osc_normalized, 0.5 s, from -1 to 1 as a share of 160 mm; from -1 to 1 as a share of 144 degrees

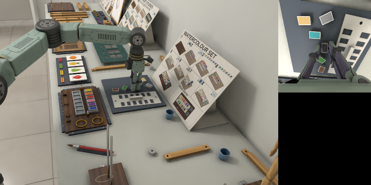R 788 201 35, 0 1 -100, 10 -99 -1, 24. Base. Camera 460 -692 667, 30 76 -58, 94 -32 7

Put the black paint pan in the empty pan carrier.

[0.000, -0.001, -0.008, -0.002, 0.000, 0.000, 0.76, 0.000, 0.000, 0.000]
